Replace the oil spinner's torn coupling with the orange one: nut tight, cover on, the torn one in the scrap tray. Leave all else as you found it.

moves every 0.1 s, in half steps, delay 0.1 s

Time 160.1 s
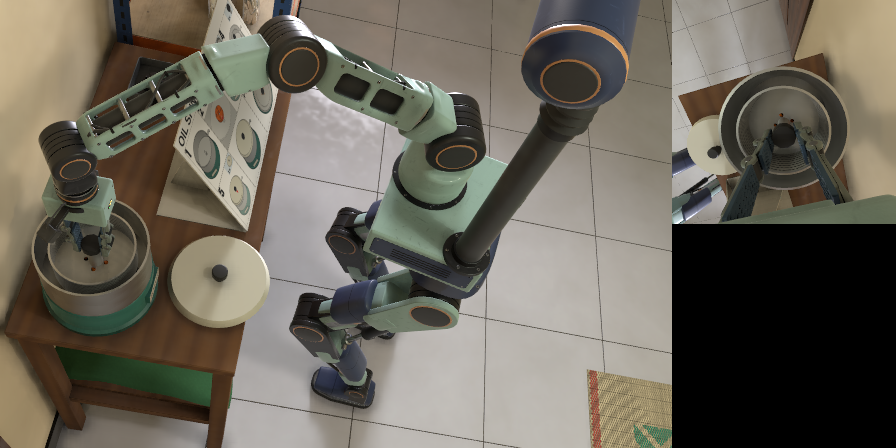C558 R440798406500600499403500525036e516706443

R498502501503612501500
R498502501501612502500
R498502501501612502500
R498502501503612501500e505496483
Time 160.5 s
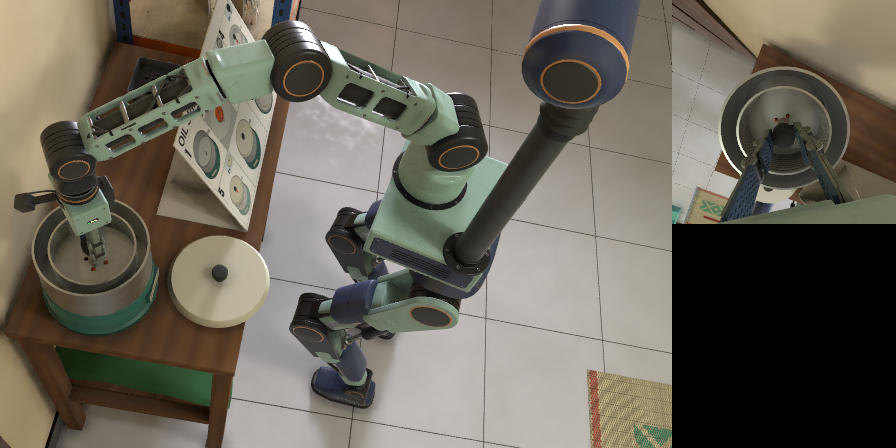C558 R440798406500600499455501589036e518704438

R498502501503614501500
R498502501503612501500
R498502501502612499500
R498502501502614499500
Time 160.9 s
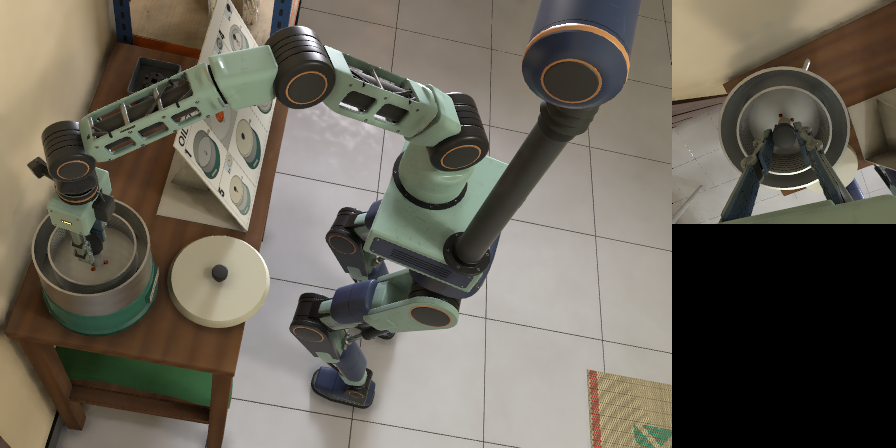C558 R440798406500600499538501592036e519703434

R498502501503612501500
R498502501504612500500
R498502501504612499500
R498502501502612499500
